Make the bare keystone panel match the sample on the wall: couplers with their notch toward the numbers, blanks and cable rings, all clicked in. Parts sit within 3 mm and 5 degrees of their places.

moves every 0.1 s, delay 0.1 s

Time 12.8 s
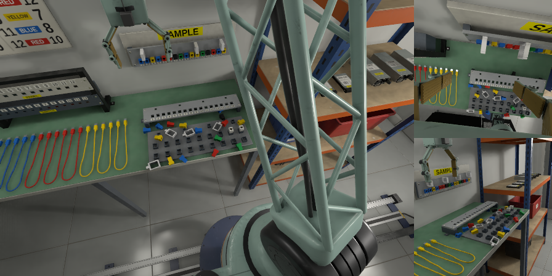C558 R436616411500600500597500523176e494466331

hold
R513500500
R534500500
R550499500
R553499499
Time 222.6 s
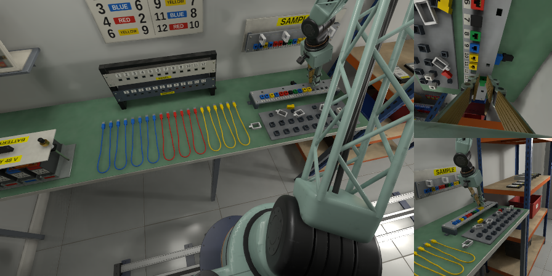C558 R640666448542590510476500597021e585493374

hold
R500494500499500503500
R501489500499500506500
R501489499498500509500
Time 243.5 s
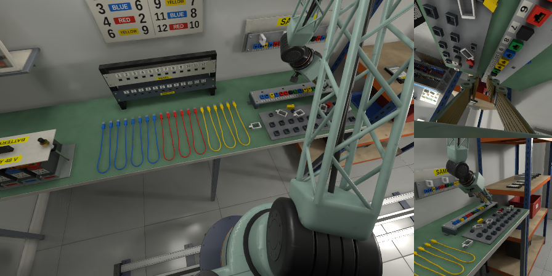C558 R642658430571569514465517592025e572491375

R512497489492494516500
R512497490493493516500
R512498491495493515500
R511499492496494514500
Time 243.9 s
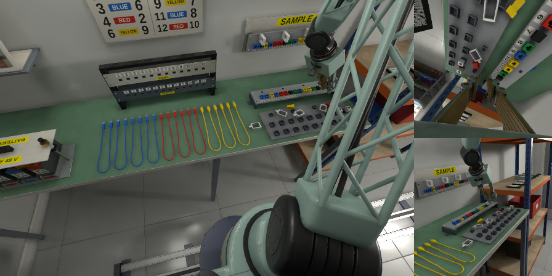C558 R647656425553584511453519586025e583483364

R509500493497494512500
R509500493497494511500
R509501493497494510500
R509502494498493509500
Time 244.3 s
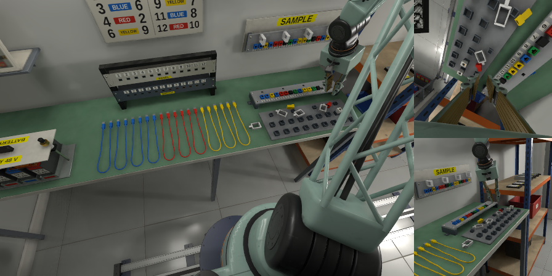C558 R651656422538592510443514581025e593479356

R508503493498493509500
R509503492499493508500
R510505494499493508500
R509508495499493508500
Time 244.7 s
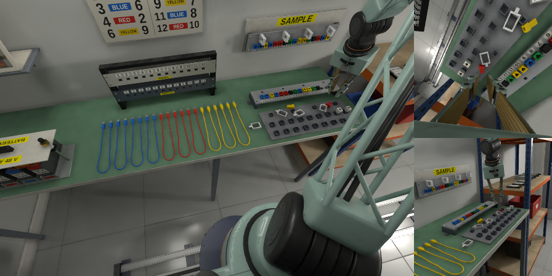C558 R655657420525596511434509574025e601479352

R508512496500492508500
R506516498501493507500
R505517500501495506500
R502513501501497504500
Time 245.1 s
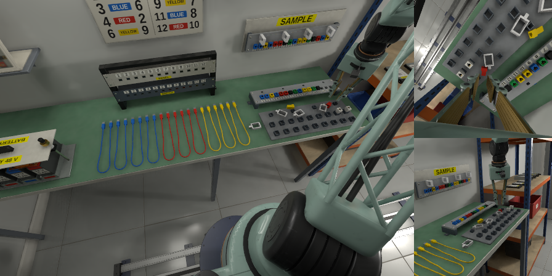C558 R658663419514598513426502567025e610482351

hold
hold
R500500500
hold
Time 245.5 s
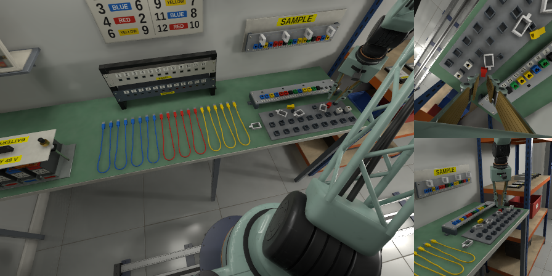C558 R659665419511598514425499566025e613484352

hold
R500504501
R501509502499500499500
R501513502
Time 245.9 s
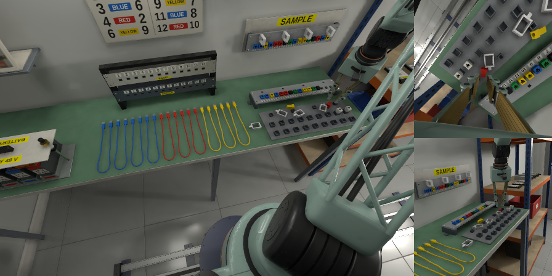C558 R659666419511598514425499566025e613485352

R501514502
R502513501
R502510502
R501506501
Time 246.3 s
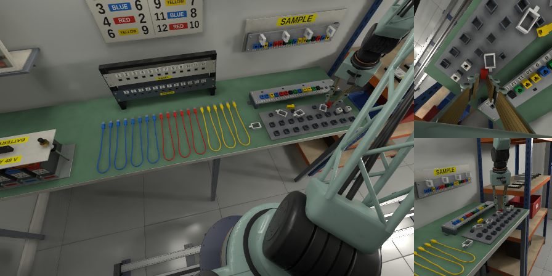C558 R659672420512599513425500566025e615489355

R500503500
hold
R500500500
hold
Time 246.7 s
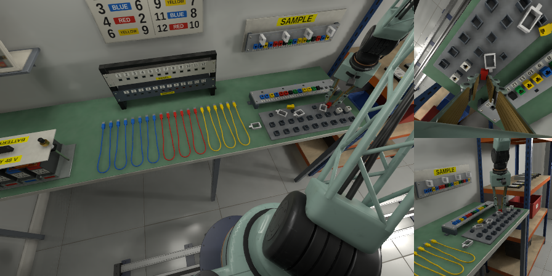C558 R659673420512598513425500566025e615490356

R500501500500500500475
hold
hold
hold
hold
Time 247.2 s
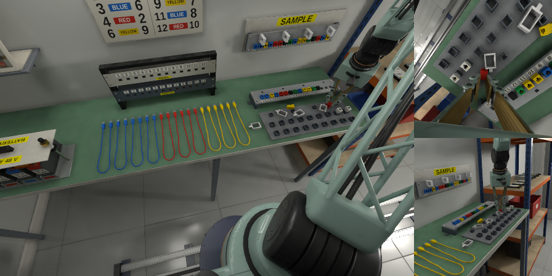C558 R659673420512598513425501566015e615490356

hold
R499495500
R498485500500501500500
R490480498500505500500
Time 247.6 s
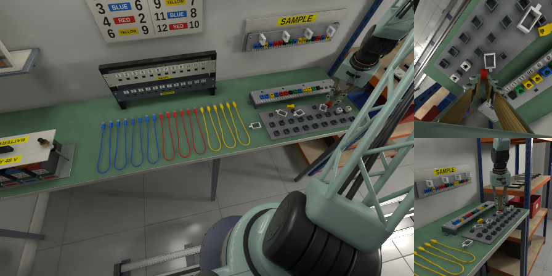C558 R659672420512598513425501566015e615489356

R478484495500512500500
R469491494500517500500
R468496494499518500500
R471499494499518501500
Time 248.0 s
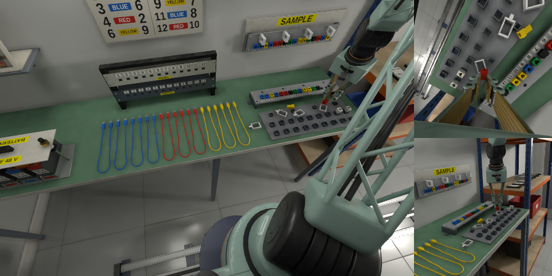C558 R649666418515598512439500579015e607483354

R472501494499519501500
R470502494499519501500
R469503494499519501500
R472507494499516500500
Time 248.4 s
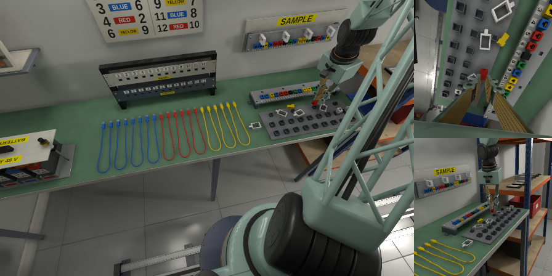C558 R637666415517598507463500593015e598481356

R479512496500511500500
R488512498500506501500
R495507499
R499502499500501501500
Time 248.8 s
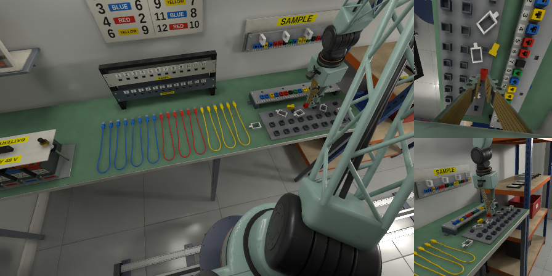C558 R629670413518598504477500597015e593482360

hold
hold
hold
R500503500
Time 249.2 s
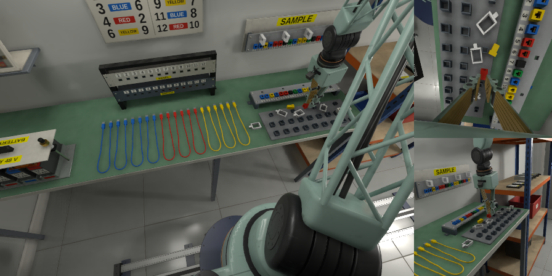C558 R629671413518598504477500597015e593482360

R499506500500500501500
R499507500
R500504500
R500502500
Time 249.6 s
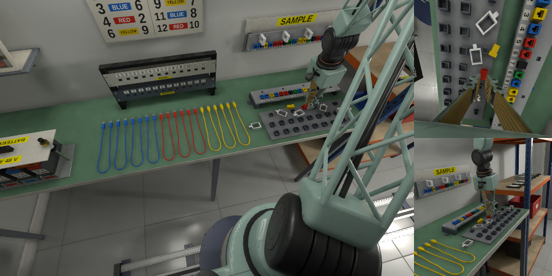C558 R629673413517599504477500597015e594484361

hold
hold
hold
R500500500500500500510
hold
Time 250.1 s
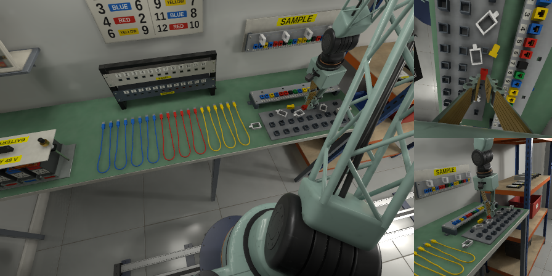C558 R629673413517599504477500597015e594484361

hold
hold
R499495500499500499500
R497486500498501497500
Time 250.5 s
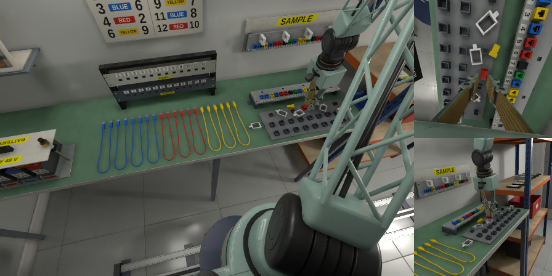C558 R629673413517599504477500597025e594484361

R492483498496503494505
R488488496494504490500
R487495497493504486500
R488497497494503483500
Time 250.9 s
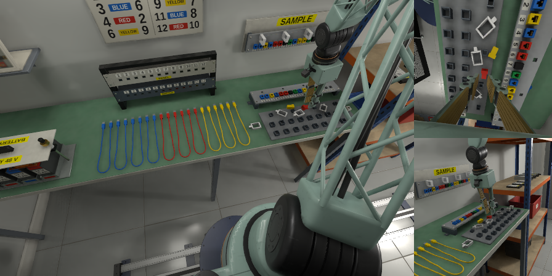C558 R626668412524597499481506598030e587481361

R489498497495502481500
R489499498497501480500
R490499499500500480500
R490499498502498480500
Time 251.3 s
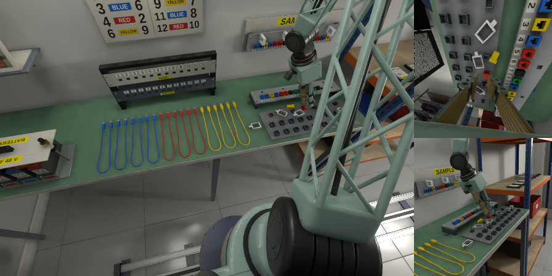C558 R621666411548588492487516598030e571485369

R490499498503497481500
R489500499505496482500
R489500498507494484500
R488501498510493485500
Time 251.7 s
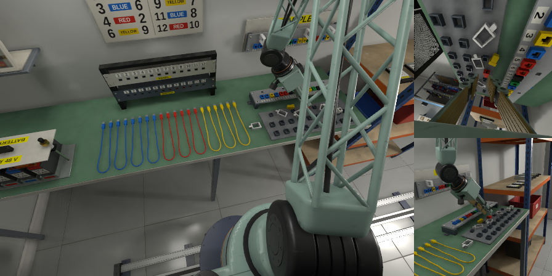C558 R617666410569572499488514598030e556491377

R490503498510493488500
R496508500508494492500
R502509501506496495500
R503506501
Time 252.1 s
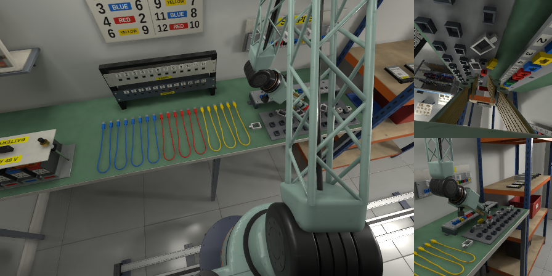C558 R613667410579559516479502598030e547500384

hold
R500500499500500500500
hold
hold
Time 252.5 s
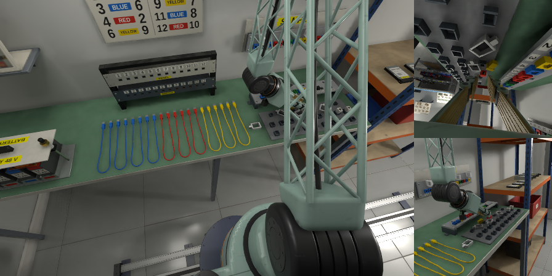C558 R614669410580557519477500597030e546503386

R504502500
R509505500
R512508502
R512508503
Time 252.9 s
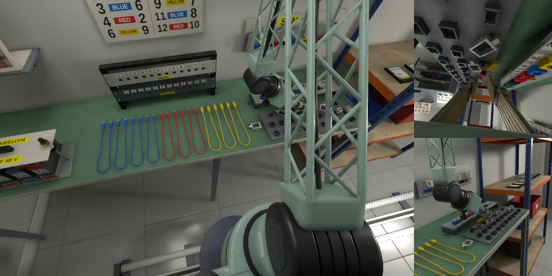C558 R615670410580557518478500597030e548504387

R510507502
R508506501
R505504501
hold
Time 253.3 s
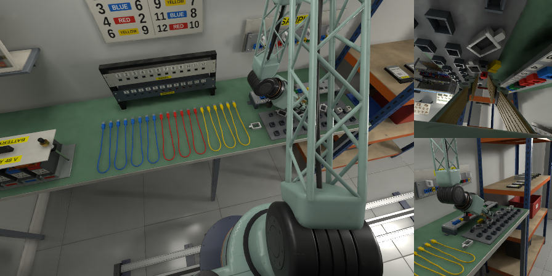C558 R620673411580557518478500597030e552507389

R501500501
R500500501500500500483
R500500500
hold
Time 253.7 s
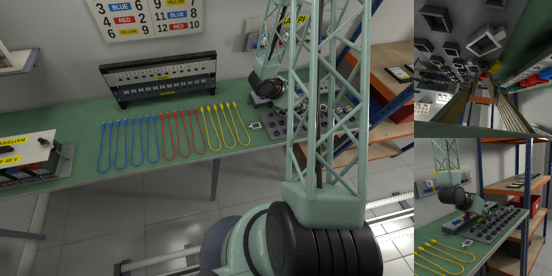C558 R621673411580557518478500597030e553507389

hold
hold
hold
hold
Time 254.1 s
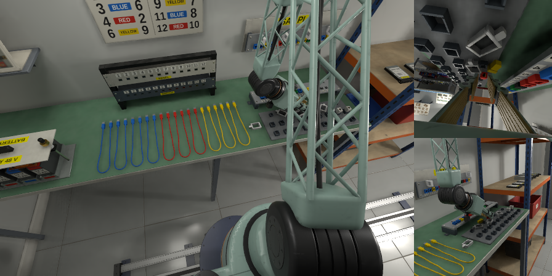C558 R621673411580557518477500597028e553507389

hold
hold
hold
R500499500
R501490501499500502500
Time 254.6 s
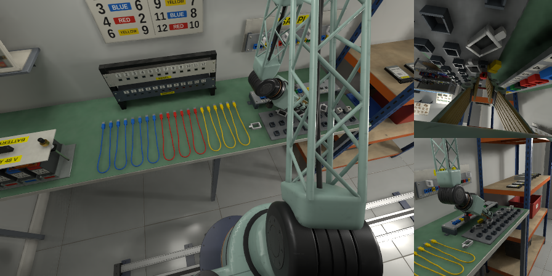C558 R621673411580557518478500597021e553507389

R502480502499500505500
R508475505498500512500
R514476511496500517500
R519481514495500520500
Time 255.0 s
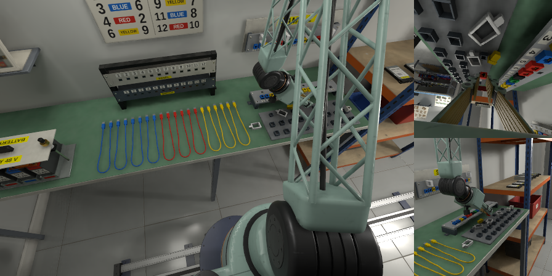C558 R622666412576563518477500597021e557496381

R518486515496500520500
R517491514497500518500
R515494512498499516500
R513496511499499514500
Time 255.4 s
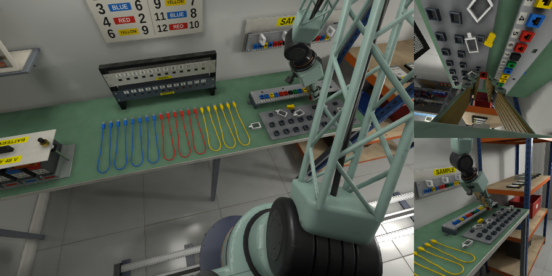C558 R629660418556582511478502598021e572482366

R512496509499500512500
R510496508499500511500
R509498508498499511500
R509498507498499510500
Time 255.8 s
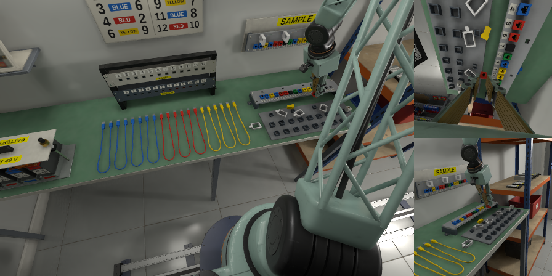C558 R634658422540591508478501598021e582479360

R509498507498500510500
R509498507499500510500
R510498508498500511500
R511498508498500513500
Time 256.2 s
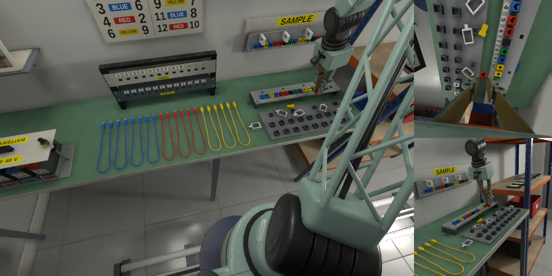C558 R638657426527596505478501597021e590479358

R512497509498500515500
R514496511497500517500
R515496513497500518500
R516497515497500519500
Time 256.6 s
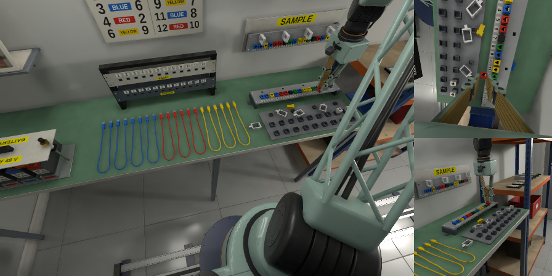C558 R643656430507600500478501598021e602484358

R517496514497500520500
R518497515497500520500
R520499515497500520500
R520505515497500518500
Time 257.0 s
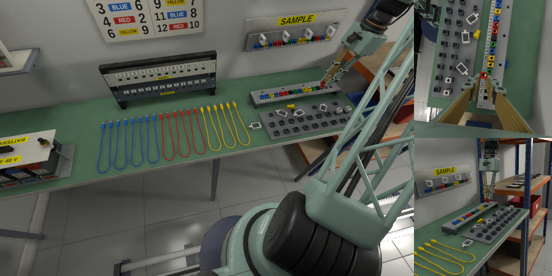C558 R650653436479598494477501597021e618498363

R519510514497501517500
R514516511497501514500
R508521506498501511500
R503518501499501507500
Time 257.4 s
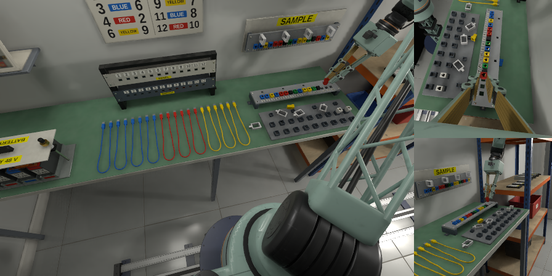C558 R658656443457589489477501597021e634521370

hold
hold
hold
hold
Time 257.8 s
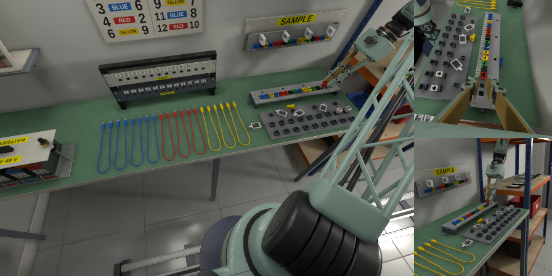C558 R659661443451586489478500598021e639529371

hold
hold
R499501500
hold
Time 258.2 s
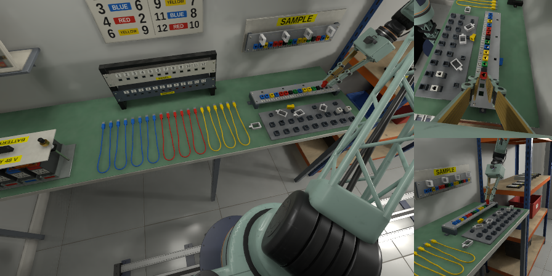C558 R659661443451586489478500598021e638528371

hold
hold
R501503500
R501505500501499500500
R501506500
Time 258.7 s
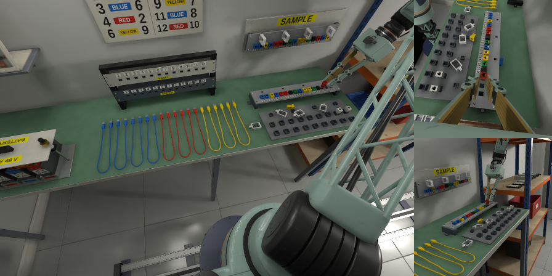C558 R659661443451587489478500598021e638529372

R500506500
R500508500
R500510500
R500507500
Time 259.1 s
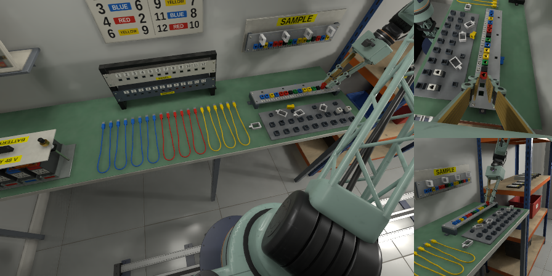C558 R659664443451587489477500597021e639530372

hold
R500500500500500499500
hold
R500500500500500500510
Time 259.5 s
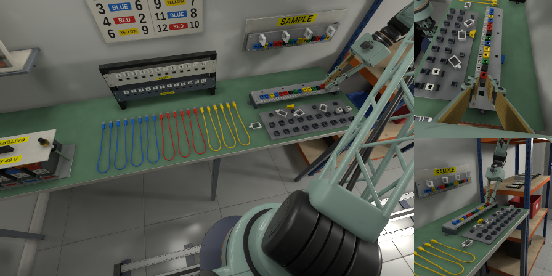C558 R659666443451587489477500597021e639531372

hold
hold
hold
R501498500
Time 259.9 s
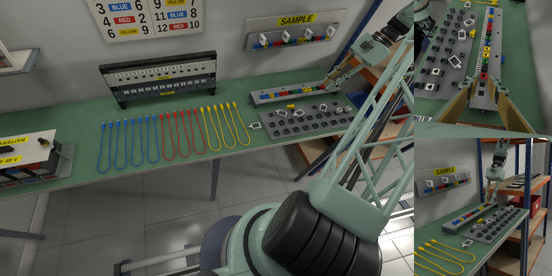C558 R659666443451587489477500597031e639531372

R503490501499504499500
R503481503498509498510
R498479505497513497500
R491484507497516496500
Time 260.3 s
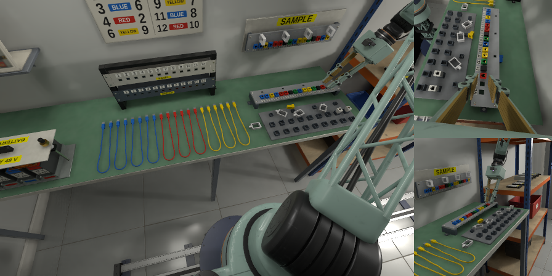C558 R660662444452587491484501599040e638528371

R485490508496518496500
R484492506496519496500
R485497506496519496500
R485498505497519496500
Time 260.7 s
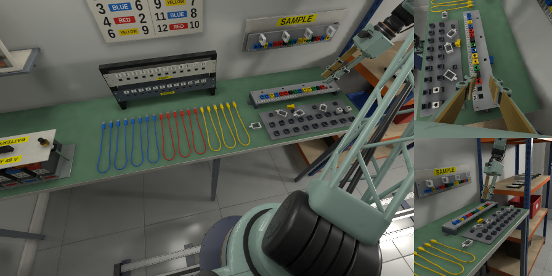C558 R654657446456590498510507599041e633518368

R486499506497518496500
R486499505496518496500
R486499505496518496500
R486500504497518496500
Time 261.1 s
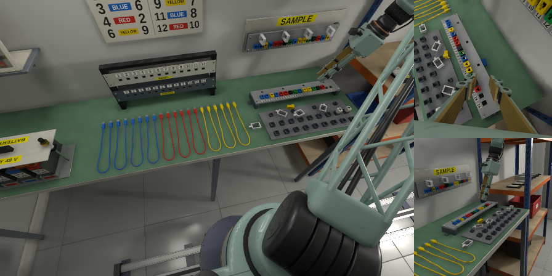C558 R648657449461592505538511592041e626509366

R486500504497518496500
R486500505496518496500
R486500505496518496500
R486500505496518496500
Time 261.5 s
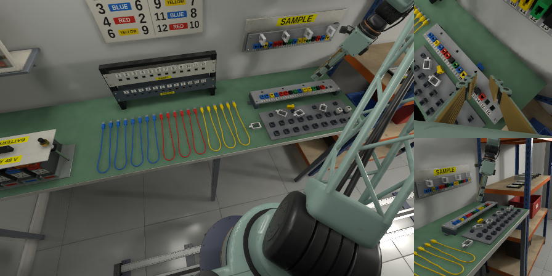C558 R642657451469594509562513577041e619502365

R485502505496519496500
R485504505496518495500
R485504505496518495500
R485506505496518496500
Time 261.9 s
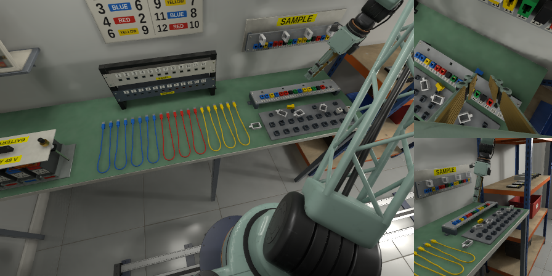C558 R635658453477597512582512556041e611497366

R485511505496518496500
R486514505497518496500
R489519505497514497500
R493520503498510498500
